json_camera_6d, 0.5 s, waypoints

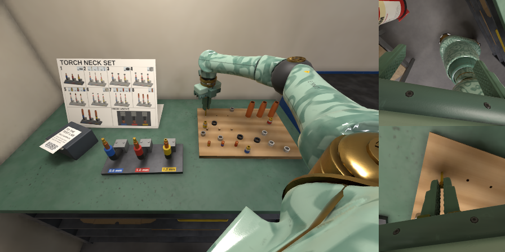R 79 -91 730, 1 72 69, 87 -36 35, 7. L -409 187 117, 0 72 69, 77 -45 46, 110. Base. Head -40 44. Camera 514, 0 -72 -69
{"right": {"position": [0.079, -0.091, 0.730], "rotation": [-0.501, -0.593, 0.630, 0.865, -0.356, 0.354], "gripper": 0.007}, "left": {"position": [-0.409, 0.187, 0.117], "rotation": [-0.644, -0.531, 0.551, 0.765, -0.447, 0.463], "gripper": 0.110}, "base": [0.000, 0.000, 0.000], "head": [-0.698, 0.766]}

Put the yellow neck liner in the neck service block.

{"right": {"position": [0.079, -0.101, 0.720], "rotation": [-0.503, -0.594, 0.628, 0.864, -0.358, 0.353], "gripper": 0.000}, "left": {"position": [-0.409, 0.186, 0.117], "rotation": [-0.643, -0.531, 0.552, 0.765, -0.446, 0.463], "gripper": 0.110}, "base": [0.000, 0.000, 0.001], "head": [-0.698, 0.766]}
